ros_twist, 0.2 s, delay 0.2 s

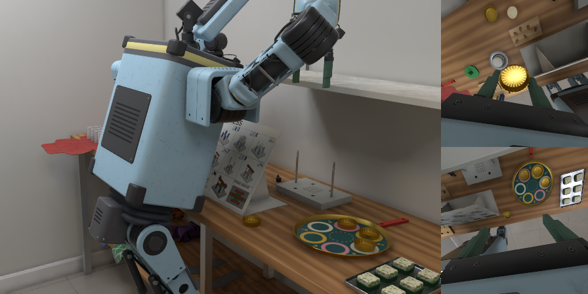R 290 -321 442, 0 0 -100, 0 -100 0, 110. L 362 274 317, 1 1 -100, -59 -81 -1, 57. Base. Camera -693 -1301 603, 55 80 -25, 83 -56 2

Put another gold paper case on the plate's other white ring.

right_twist: {linear: {x: 0.000, y: 0.000, z: 0.000}, angular: {x: 0.00, y: 0.00, z: 0.00}}
right_gripper: {position: 0.110}
left_twist: {linear: {x: 0.000, y: -0.002, z: 0.005}, angular: {x: 0.00, y: 0.00, z: 0.00}}
left_gripper: {position: 0.056}
cmd_vel: {linear: {x: 0.000, y: 0.000}, angular: {z: 0.00}}
